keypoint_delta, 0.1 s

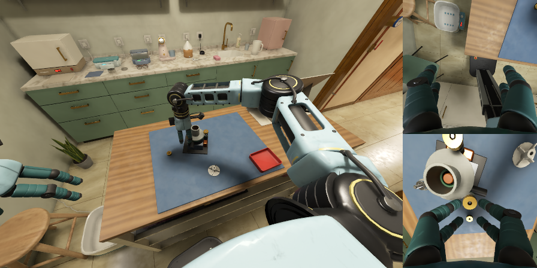R -77 465 418, 0 100 0, 24 0 -97, 28, tips 18 -22 131, 19 23 131, -19 21 130, -19 -21 130. L -329 289 82, 0 100 0, 88 0 47, 112, tips 19 66 131, 19 -66 131, -19 -66 131, -19 66 131. Base. Head -28 47. Camera 584, 0 73 69, 100 0 0

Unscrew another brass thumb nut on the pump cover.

R500500503508499498488499504t500500500i500500500m500502500r500499500 L500500500 B500500500 E501500
